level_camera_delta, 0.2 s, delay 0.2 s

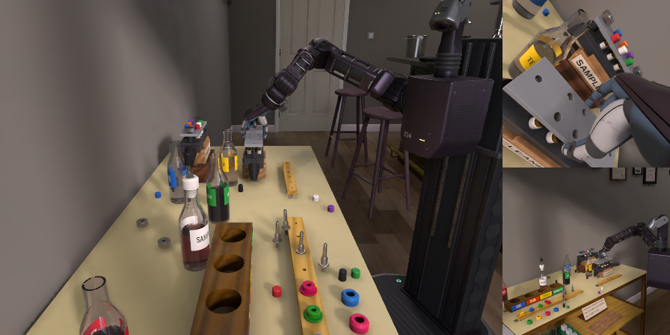R 4 310 1129, -2 98 22, -100 -2 2, 37, tips 12 5 104, 13 71 106, 6 37 53, -9 35 48, -18 35 43. Base. Camera 1245, 0 35 94, 100 1 0

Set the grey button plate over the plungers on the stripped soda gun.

R501509500500500500485t500509500i500492500m500500500r500499501l500500500 B500500500
